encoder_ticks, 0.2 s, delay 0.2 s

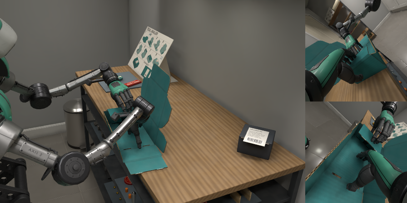R joints 61 19 -35 77 69 -85 -55, 588 -55 795, 8 0 -100, 6 100 1, 96, tips 14 -8 122, 21 106 124, 4 110 124, -13 107 121, -28 105 102. L joints 53 24 -17 80 87 -84 -74, 596 112 846, 22 -38 -90, 5 92 -38, 64, tips 15 -15 125, 20 -95 124, 3 -94 124, -13 -82 121, -27 -83 109. Torso joints 162. Base. Camera 216 -1054 1452, 37 83 -42, 91 -40 1
2742,2260,1654,2929,2828,1080,1419,96,14,-8,122,21,106,124,4,110,124,-13,107,121,-28,105,102,2650,2321,1855,2954,3035,1089,1201,64,15,-15,125,20,-95,124,3,-94,124,-13,-82,121,-27,-83,109,162,0,0,2048

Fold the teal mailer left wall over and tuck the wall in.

2747,2255,1649,2908,2825,1078,1413,87,18,-8,123,21,106,124,5,102,126,-13,107,121,-28,104,102,2660,2318,1826,2930,2996,1091,1203,49,15,-15,125,21,-81,125,4,-85,125,-13,-81,122,-28,-83,109,160,0,0,2048
